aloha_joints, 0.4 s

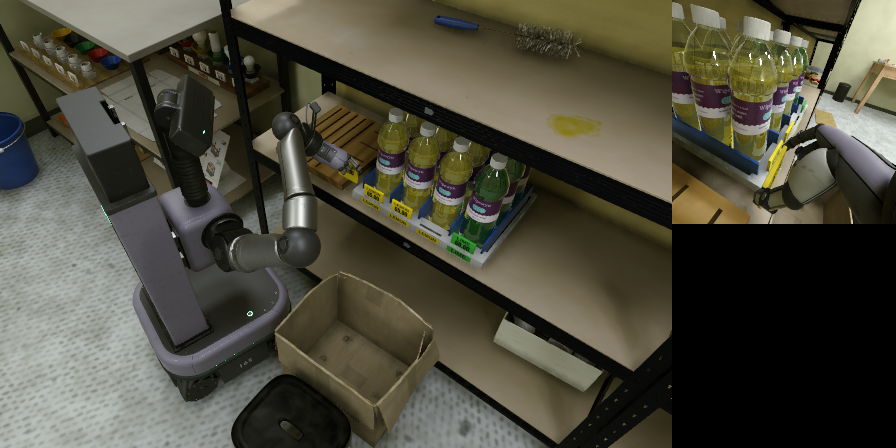R joints 159 54 74 117 92 112 -46, 401 -195 717, 56 15 -81, 26 -97 0, 39, tips 12 4 104, 13 74 105, 5 38 54, -8 36 48. Torso joints 197. Base. Camera -167 -947 1521, 39 55 -74, 82 -58 0
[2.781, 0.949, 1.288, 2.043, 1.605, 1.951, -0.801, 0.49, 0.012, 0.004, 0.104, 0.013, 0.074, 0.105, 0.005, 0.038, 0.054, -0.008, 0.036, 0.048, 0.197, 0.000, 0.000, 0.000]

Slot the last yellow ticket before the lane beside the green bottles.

[2.792, 1.198, 1.195, 1.920, 1.388, 1.880, -1.175, 0.30, 0.013, 0.011, 0.104, 0.013, 0.067, 0.105, 0.005, 0.037, 0.054, -0.008, 0.035, 0.048, 0.197, 0.000, 0.000, 0.000]
